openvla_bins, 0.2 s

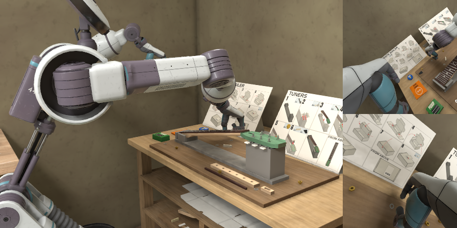R 313 104 1780, 4 98 22, 92 -12 38, 13, tips 24 35 133, 26 82 136, 9 54 93. L -75 -215 1881, 4 97 23, -94 12 -33, 42, tips 21 -16 153, 21 -101 155, 9 -55 92. Base. Camera 566, -4 -97 -23

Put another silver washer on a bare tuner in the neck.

128 132 129 128 129 129 28 128 128 128 128 128 128 128 128 128 128 128 128 128 128 128 89 128 128 128 128 128 128 128 128 128 128 128 128
